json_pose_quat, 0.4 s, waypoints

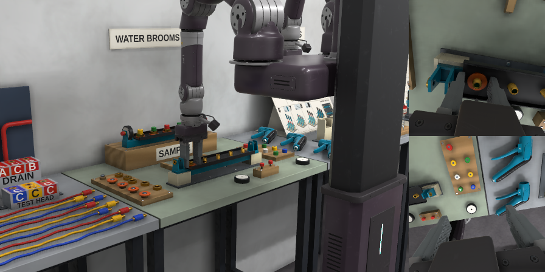R 377 -357 1076, 0 0 -100, 0 -100 0, 94. L 382 116 864, 1 0 -100, 0 -100 0, 40. Base. Camera -739 1107 1298, 71 -66 -23, -68 -73 0
{"right": {"position": [0.377, -0.357, 1.076], "rotation": [0.001, -1.000, 0.000, 0.001], "gripper": 0.094}, "left": {"position": [0.382, 0.116, 0.864], "rotation": [0.000, 1.000, -0.001, 0.004], "gripper": 0.040}, "base": [0.000, 0.000, 0.000]}

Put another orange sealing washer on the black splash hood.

{"right": {"rotation": [0.000, -1.000, 0.000, 0.001]}, "left": {"position": [0.384, 0.118, 0.918], "rotation": [-0.002, 1.000, -0.003, 0.005], "gripper": 0.045}}
